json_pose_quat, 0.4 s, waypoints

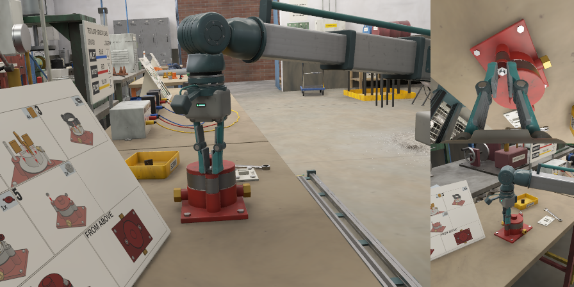R 792 418 97, 0 0 -100, 89 -46 0, 12. Base. Camera 829 1253 302, -5 -98 -20, -100 7 -5
{"arm": {"position": [0.792, 0.418, 0.097], "rotation": [0.001, -0.855, -0.518, -0.001], "gripper": 0.012}, "base": [0.000, 0.000, 0.000]}

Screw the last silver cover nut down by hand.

{"arm": {"position": [0.792, 0.417, 0.097], "rotation": [0.001, -0.899, -0.438, -0.001], "gripper": 0.027}}
